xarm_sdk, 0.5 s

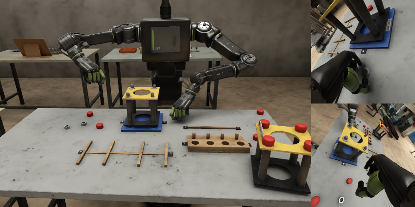R 459 -321 1005, 0 0 -100, 31 95 0, 24, tips 17 20 107, 16 74 108, 6 43 74, -10 40 66, -21 39 59. L 406 80 806, 0 0 -100, -67 75 0, 24, tips 16 -20 106, 16 -74 108, 6 -43 74, -10 -40 66, -22 -39 60. Base. Camera 1504 53 1359, -92 -8 -39, -7 100 -3
right.set_servo_cartesian([459.3, -320.8, 1005.5, 180.0, 0.1, 161.8])
right.set_gripper_position(216)
right.move_thumb(16.8, 19.5, 106.7)
right.move_index(16.3, 74.5, 107.8)
right.move_middle(6.5, 43.3, 74.3)
right.move_ring(-9.9, 40.2, 65.7)
right.move_little(-21.3, 39.0, 59.2)
left.set_servo_cartesian([406.0, 80.5, 806.3, 179.9, 0.0, -138.3])
left.set_gripper_position(214)
left.move_thumb(16.1, -19.5, 106.3)
left.move_index(16.4, -74.1, 107.6)
left.move_middle(6.5, -43.4, 74.4)
left.move_ring(-9.8, -40.1, 65.8)
left.move_little(-21.7, -38.6, 59.9)
base.move(0.0, 0.0, 0.0)

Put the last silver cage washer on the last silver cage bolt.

right.set_servo_cartesian([459.1, -320.7, 1005.6, 180.1, 0.1, 161.8])
right.set_gripper_position(218)
right.move_thumb(16.9, 19.4, 106.7)
right.move_index(16.2, 74.4, 107.7)
right.move_middle(6.5, 43.3, 74.4)
right.move_ring(-9.9, 40.2, 65.6)
right.move_little(-21.0, 39.0, 59.2)
left.set_servo_cartesian([406.3, 80.5, 793.5, 180.0, 0.1, -137.8])
left.set_gripper_position(212)
left.move_thumb(16.0, -19.4, 106.3)
left.move_index(16.6, -74.1, 107.2)
left.move_middle(6.4, -43.3, 73.8)
left.move_ring(-9.9, -40.1, 65.7)
left.move_little(-21.5, -38.6, 60.0)
